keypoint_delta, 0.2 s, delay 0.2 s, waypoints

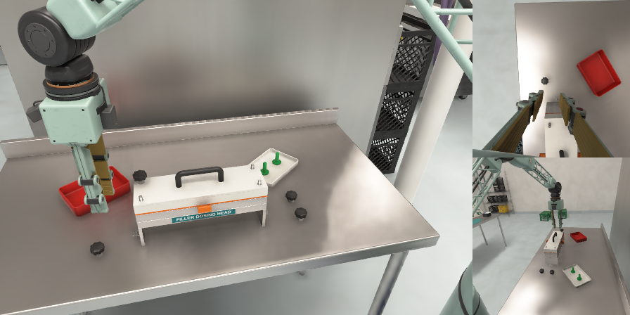R -284 499 576, -1 100 0, -5 0 100, 45. Base. Camera 1505, 1 57 82, 100 -1 0

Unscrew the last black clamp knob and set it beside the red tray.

R531454536463500510540500489 B500500500
